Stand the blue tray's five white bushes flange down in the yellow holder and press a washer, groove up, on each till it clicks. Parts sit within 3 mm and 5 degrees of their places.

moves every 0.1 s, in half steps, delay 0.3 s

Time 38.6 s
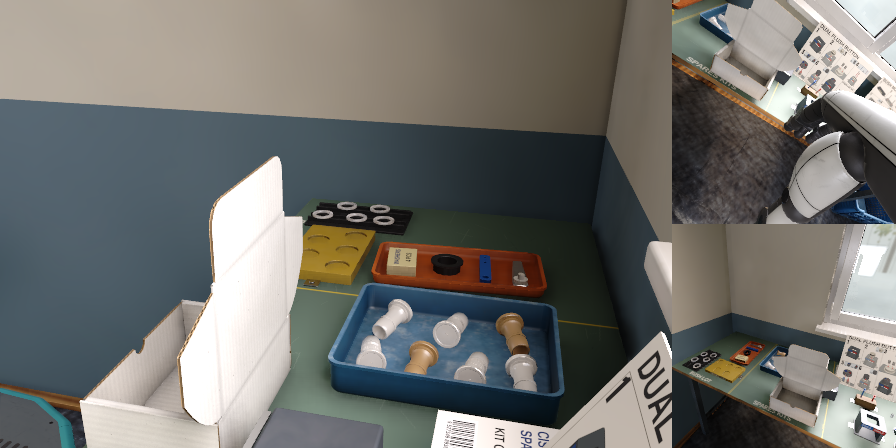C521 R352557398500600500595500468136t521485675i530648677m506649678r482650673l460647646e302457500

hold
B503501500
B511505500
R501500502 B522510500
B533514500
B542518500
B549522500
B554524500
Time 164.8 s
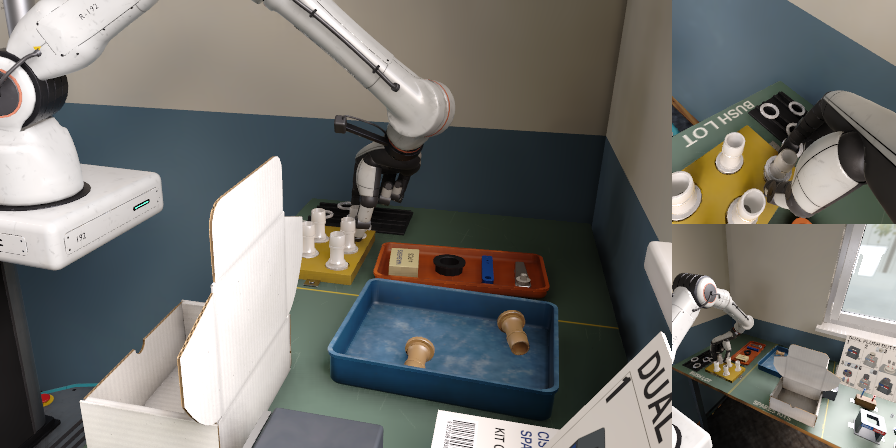C521 R511613534477597501493497600021t522536677i521594679m509563595r486559584l469558576e448494505

Ri500501500
Rt500498500i500502500r500500501
Rt500497500i500502499
Rt500493500i500507499m499500502r500500502l500499501
Ri500505499m499499506r500500503l500499502
Rt499493500i500502500m499499507
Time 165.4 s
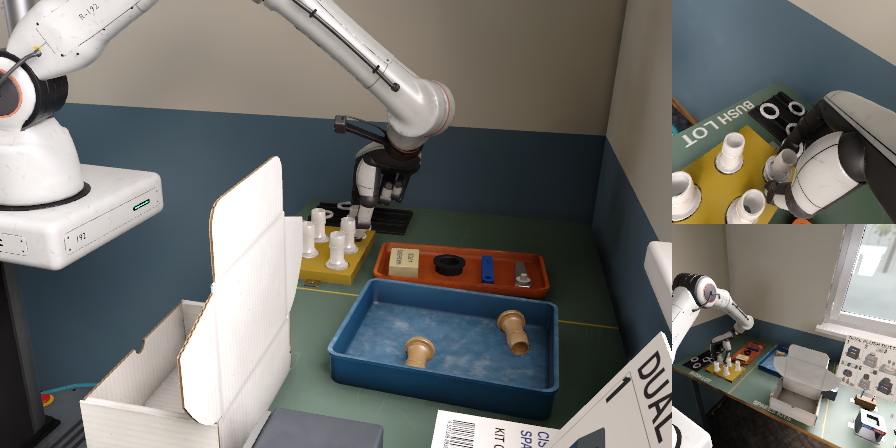C521 R511613534477597501493497600023t522535677i521596679m510563594r486559584l469558576e448494505

Rm500500507r500500503l501500502
Rt499496501m500500503r500500503l501500502
R498496497m500500503r500500503l500500502
R498492497i500499500m500500503r500500503l500500502
R498494497t499500500r500500503l500500502
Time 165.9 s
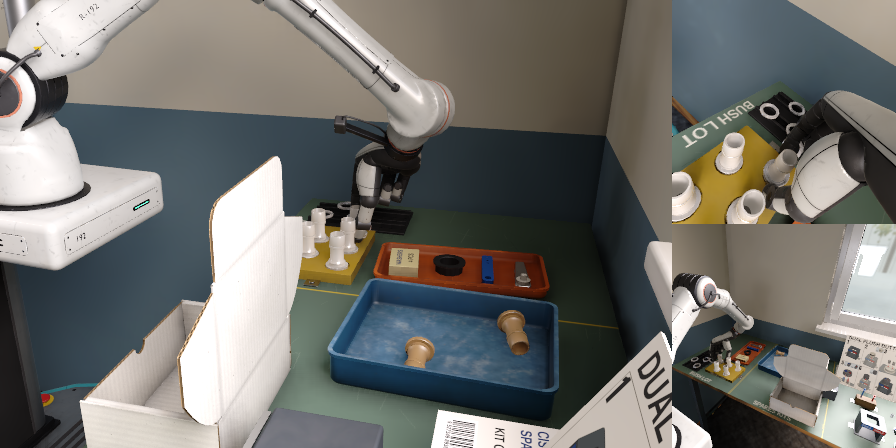C521 R511613534477597501493497600030t522530676i521602678m509561602r486559588l469557579e448494505

Rt500504500r500499502l501500502
Rt500505500i500499500r500499502l501500502
hold
Rt500503500i500496500r500499501l501499502
Rt500508500i500491500
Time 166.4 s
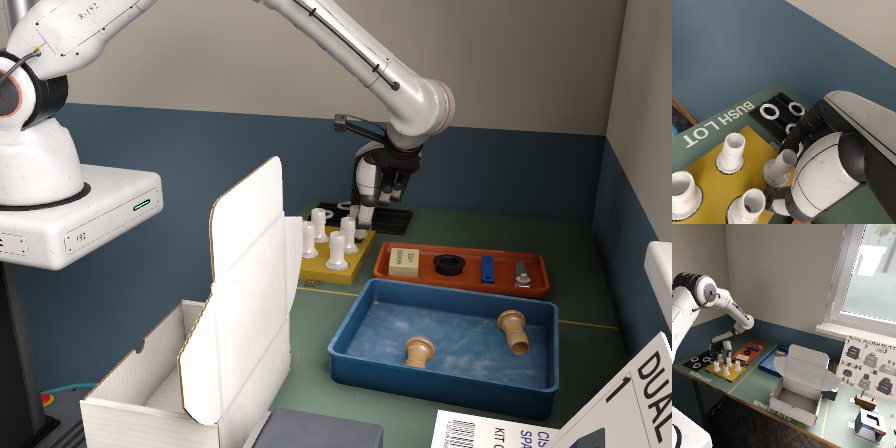C521 R511613534477597501493497600032t521528677i521601678m509561605r486559592l469557582e447493505

Rt500504500i500496500l500499501
Rt500506499i500495499m500500498r500500498l500500498
Rt500502500i500496500m499500500r499500500l500499500
Rt500505500i500495500l500500501
Rt500504500r500500501
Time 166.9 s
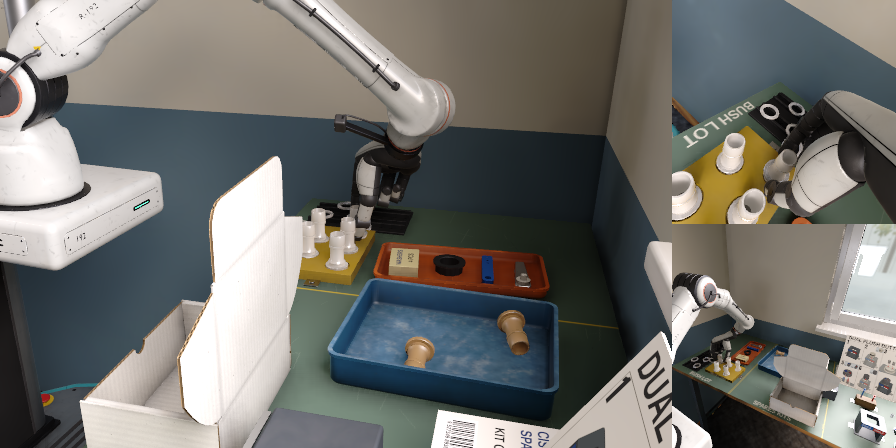C521 R511613534477597501493497600021t521537677i521595678m509561605r486557594l470556584e447493505

Rt500504499i500496499m500501500r500500499l501500500
Rt500505499i500495499m500501497r500501496l501501497
R499506498t500504499m500500496r500500496l501500496
R499514498m500500495r500500496l500500496
R499522498m500500496r500501496l500501497
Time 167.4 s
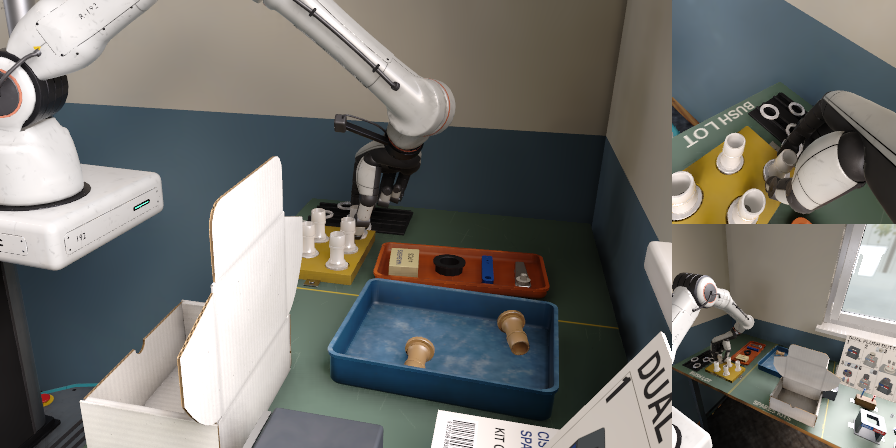C521 R511613534477597501493497600013t522542677i522590678m509561605r486557594l469555585e447493505

R499530498499498498500m500500496
R496534498r500501498l501501498
R496540498
R496542498500500500500
R495540497
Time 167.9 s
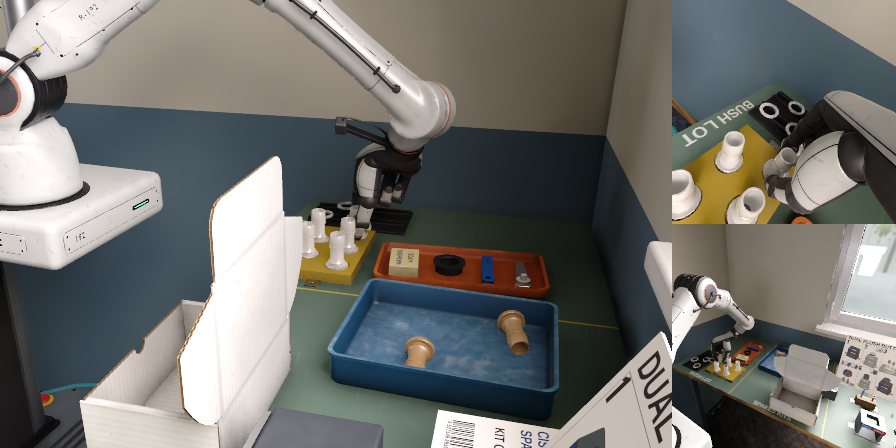C521 R511614534477597502493497600010t524543676i522587678m509562598r486558587l469557579e448494505

R495530497
R495518497
R495508497
R496500498
R496498498r500501499
